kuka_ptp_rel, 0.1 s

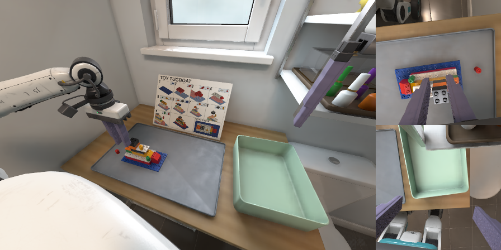R joints 136 25 -106 85 -50 99 -122, 426 -112 358, 0 0 -100, 0 -100 0, 128. L joints 92 99 -80 127 -83 99 42, 291 427 150, 1 -1 -100, -25 97 -1, 29. Torso joints 370. Base. Head 31 40. Camera 142 44 509, 65 40 -64, 52 -85 0

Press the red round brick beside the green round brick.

L: PTP_REL {A1 -0.45, A2 1.30, A3 -1.11, A4 -4.06, A5 -1.41, A6 -1.03, A7 -5.52}
